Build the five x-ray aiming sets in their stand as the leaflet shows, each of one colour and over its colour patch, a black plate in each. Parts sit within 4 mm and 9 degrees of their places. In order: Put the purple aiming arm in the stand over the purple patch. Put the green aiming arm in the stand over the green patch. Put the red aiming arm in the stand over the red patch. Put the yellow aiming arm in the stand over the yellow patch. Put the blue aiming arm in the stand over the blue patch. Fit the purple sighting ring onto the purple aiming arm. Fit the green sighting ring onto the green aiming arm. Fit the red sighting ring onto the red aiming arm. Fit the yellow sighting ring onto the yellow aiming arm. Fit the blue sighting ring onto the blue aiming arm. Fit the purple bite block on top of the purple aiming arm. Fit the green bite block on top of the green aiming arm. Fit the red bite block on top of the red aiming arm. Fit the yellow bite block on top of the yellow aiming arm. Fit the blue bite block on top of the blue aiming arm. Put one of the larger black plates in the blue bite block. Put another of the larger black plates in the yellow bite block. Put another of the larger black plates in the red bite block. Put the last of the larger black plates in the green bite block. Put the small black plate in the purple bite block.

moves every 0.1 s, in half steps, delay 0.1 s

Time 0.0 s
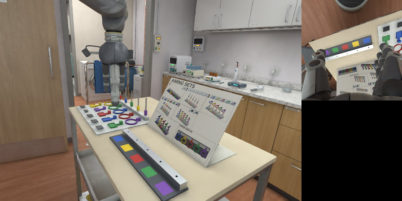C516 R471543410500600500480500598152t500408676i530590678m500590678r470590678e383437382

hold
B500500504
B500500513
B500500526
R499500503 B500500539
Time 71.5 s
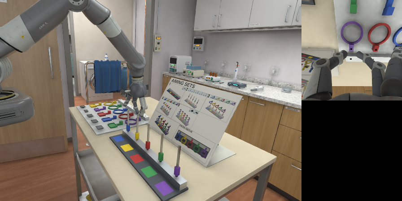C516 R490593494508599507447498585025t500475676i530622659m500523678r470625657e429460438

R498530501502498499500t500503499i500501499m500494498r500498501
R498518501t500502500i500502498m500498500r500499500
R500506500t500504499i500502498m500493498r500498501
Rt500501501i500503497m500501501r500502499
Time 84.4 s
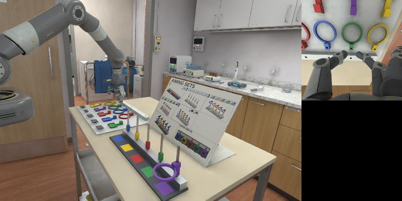C516 R454589550507599507447497585025t500475676i530622659m500523678r470625657e413469469

hold
hold
R502514499
R503528501
R503538501
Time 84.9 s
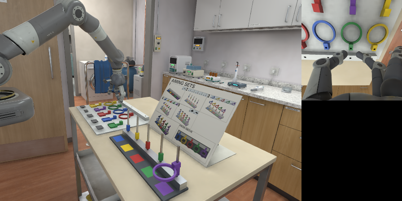C516 R454590551507599508447497584025t500475676i530622659m500523678r470625657e414469470

R500540500i500502498
R499530498t500503499i500501499m500494498r500498501
R500518500t500502500i500503498m500498500r500500499
R500508500t500505499i500502498m500493498r500498502
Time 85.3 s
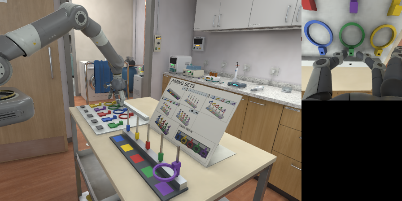C516 R454599551507599508447497584024t500475675i530622660m500522678r470624657e415473472

Rt500510497i500498502m500486495r500496504
Rt500501500i500501499m500498500r500501500
Rt500498501i500502498m500504502
Rt500505499i500500499m500493498r500500499
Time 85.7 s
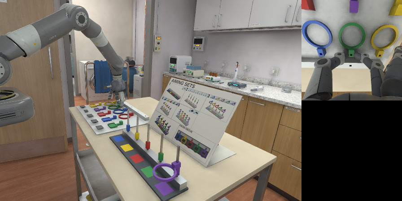C516 R454600551507599508447497584012t500480675i530622659m500515676r470622659e415474472

Rt500514495i500494504m500479491r500496504
Rt500522491i500492506m500469484r500493506
Rt500520491i500492506m500472486r500492506
Rt500520491i500492506m500471485r500492506
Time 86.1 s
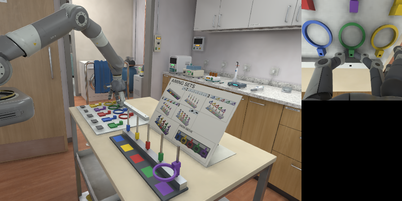C516 R454600551507599508447497584011t500481675i530620660m500514676r470621660e415474472

Ri500492505r500492506
Ri500492505r500492505
Ri500492505r500492505
R502498499i500493504r500492505
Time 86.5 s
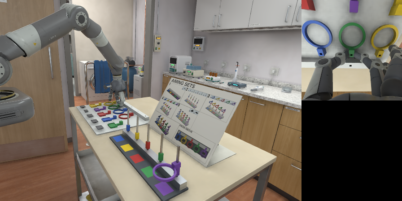C516 R454600551507599508447497584010t500482674i530609668m500514676r470611668e415474472

R502486499499500498500i500493504r500492505
R501468497i500493504r500492505
R502442492r500493504
R508424482i500495503
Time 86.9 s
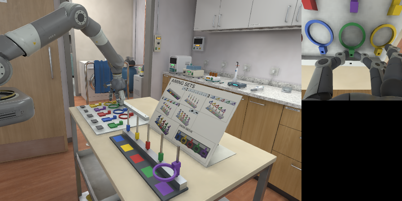C516 R454597551508599508446497584010t500482674i530602672m500514676r470604672e414472471

R519430454i500495503
R529450427
R536464411
R539472405
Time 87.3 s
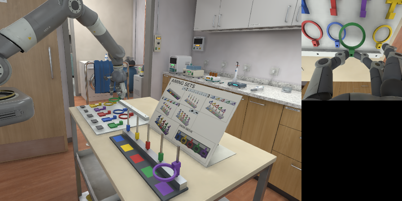C516 R458582541508599508446498584010t500482674i530595676m500514676r470600675e413461461

R541478401
R541478401
R539478402499502503500
R539476405
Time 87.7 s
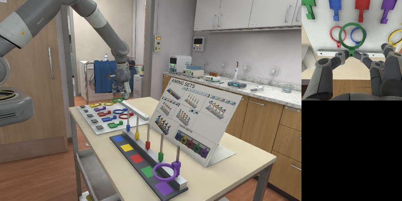C516 R467576520508599508446497584010t500482674i530594677m500514676r470599675e414452447

R541476404
R541478404500500500500
R539478402
R539478402
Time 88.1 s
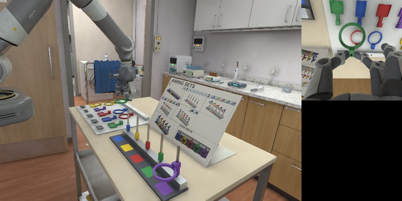C516 R474572501507599508447497585010t500482674i530594677m500514676r470599675e413446434

R539478402
R541476404
R539478402
R539480402
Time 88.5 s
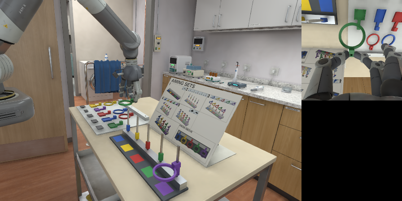C516 R484566477507599509447496585010t500482674i530594677m500514676r470599675e412443423

R539486402499502503500
R541492401
R541496401
R541498401500500500500
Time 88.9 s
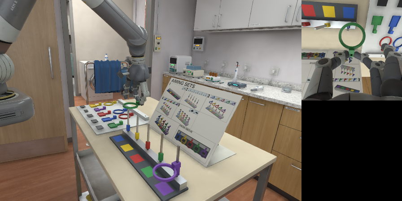C516 R493563455506599509447496585010t500482674i530594677m500514676r470599675e412442414

R541498401
R539500402
R541500401
R540498399
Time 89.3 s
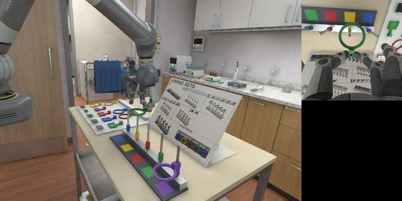C516 R502563433506599509447495585010t500482674i530594677m500514676r470599675e415443406

R540498399
R539498402500502500500
R538500408
R535500414
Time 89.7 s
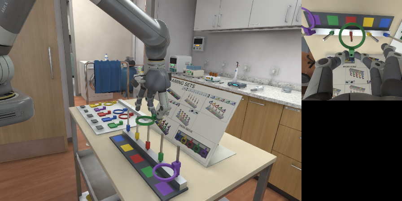C516 R510562413506599509447495585010t500482674i530594677m500514676r470599675e420447398

R527500433
R520498451
R512498470
R506500483
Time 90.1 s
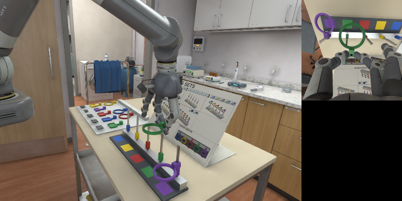C516 R517562395506599510448495585010t500482674i530594677m500514676r470599675e424451392

hold
R502500499
hold
hold
R490502494
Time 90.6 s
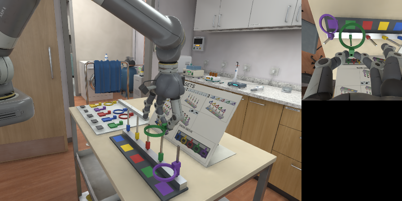C516 R518562393506599509448495585010t500482674i530594677m500514676r470599675e424452391

R482504490498498501500
R483504487497498499500
R488506491497500499500
R492508495498500501500
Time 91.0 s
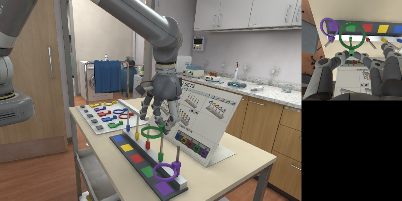C516 R516563391506599509447496585010t500482674i530594677m500514676r470599675e423451391

R497508499
R500510500
R500510500
R500510500
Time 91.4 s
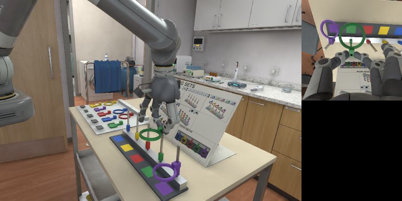C516 R514565390506600508447497585010t500482674i530594677m500514676r470599675e423451391

R500508500
R500506500
hold
hold
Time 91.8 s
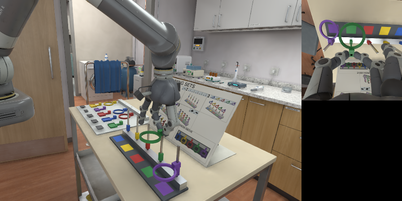C516 R515567390506600507447497585010t500482674i530594677m500514676r470599675e423452391

hold
R498512501
R498530501
R500550500
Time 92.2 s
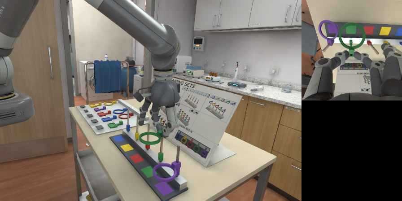C516 R514568390506600507447497585010t500482674i530594677m500514676r470599675e424452390

R500562500
R500560500
R500546500
R500528500
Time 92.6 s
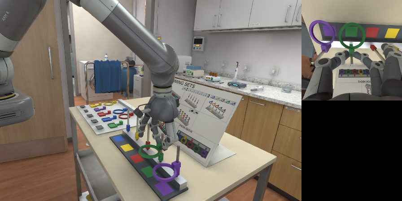C516 R514582390505600508447496585010t500482674i530594677m500514676r470599675e428456389

R500516500t500515494m500478490r500499500
Rt500505498m500492497
Rt500499500m500501500r500501500
Rt500498500m500502500r500501500
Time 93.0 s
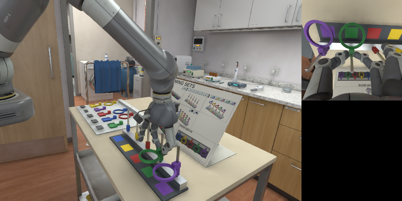C516 R515585390506600508447497585011t500481675i530594677m500515676r470598675e430458389

R500500500t500497500m500502500
hold
Rm500501500
hold
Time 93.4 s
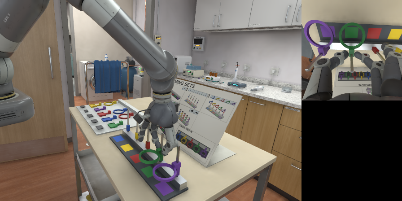C516 R515585390506600508447497585016t500478675i530594677m500518677r470600675e430458389

Rt500498500i500515492m500503500r500512492
Rt500498501i500522487m500504501r500514491
Rt500497501i500523486m500504501r500515490
Ri500516489r500515489
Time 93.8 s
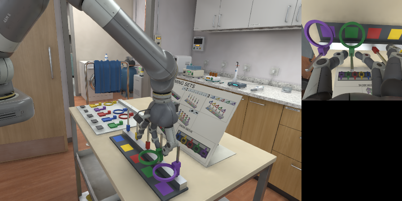C516 R515585390506600508447497585020t500477675i530610669m500520677r470610668e430458389

Ri500510492m500502501r500512491
R500498500i500506495r500509493
R500484500
R498466501i500504496
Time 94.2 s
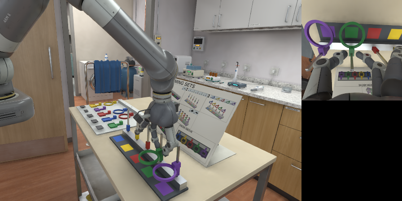C516 R515584390506600508447497585024t500475676i530622660m500523678r470624658e430458389

R498436501
R499414503
R497410514i500504496
R491424531r500500499
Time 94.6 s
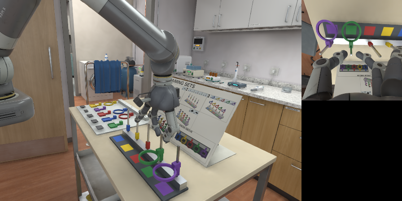C516 R514569391506600507447497585024t500475676i530621660m500523678r470624657e425453390

R481460562
R474490590r500501499
R471508603r500505496
R467514606r500505496
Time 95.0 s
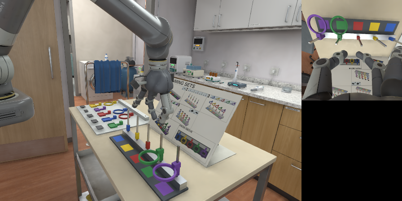C516 R510562406506600507447497585024t500475676i530622659m500523678r470621660e419447396

R469514604r500503497
R469516604
R469520604
R468522603r500503497
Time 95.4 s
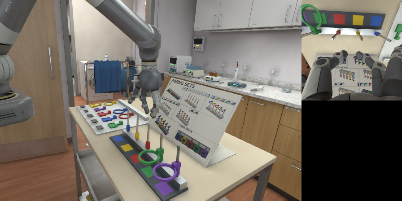C516 R503566429506600507447497585024t500475676i530622659m500523678r470623659e417445405

R470526602501498497500
R470530602
R470530602
R469530600r500503497
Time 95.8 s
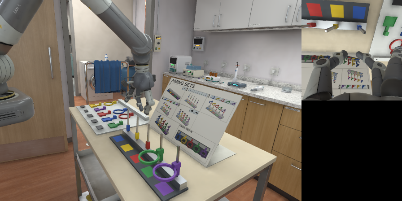C516 R496572452507600507447498585024t500475676i530622659m500523678r470623659e417445414

R469530600
R468528603
R468528603
R470530602
